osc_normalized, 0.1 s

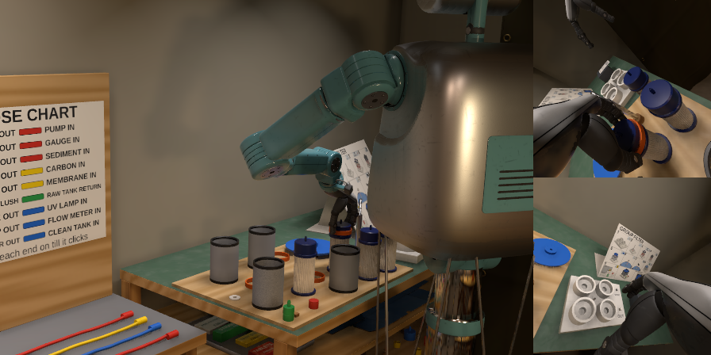R 461 -225 248, 0 0 -100, 100 0 0, 96, tips 15 -12 123, 21 106 124, 4 106 125. L 441 72 135, 8 7 -99, -50 87 2, 56, tips 16 -10 124, 24 -81 125, 6 -81 125. Base. Camera -1206 910 658, 92 -34 -21, -34 -94 3

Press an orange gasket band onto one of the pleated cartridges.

[0.000, 0.000, 0.000, 0.000, 0.000, 0.000, -1.00, 0.000, 0.000, 0.000, 0.000, 0.000, 0.000, 0.000, 0.000, 0.000, -0.001, -0.001, -0.008, 0.000, 0.000, 0.000, 0.16, 0.006, -0.027, -0.019, 0.000, 0.015, -0.011, 0.000, 0.015, -0.013, 0.000, 0.000, 0.000]
